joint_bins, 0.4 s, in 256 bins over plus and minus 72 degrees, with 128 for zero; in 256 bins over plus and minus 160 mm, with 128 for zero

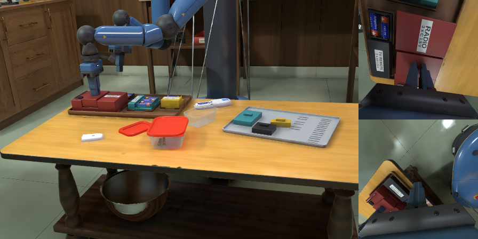R joints -12 -5 129 0 -112 -78, 409 -146 105, 21 4 -98, -98 0 -21, 0. L joints -23 42 55 0 -97 -37, 622 -15 75, 0 0 -100, 87 50 0, 11. Torso joints 327. Base. Camera 1379 1317 505, -62 -70 -36, -73 68 -6

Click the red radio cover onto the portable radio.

128 129 127 128 128 128 0 128 129 118 128 136 128 0 127 128 128 128
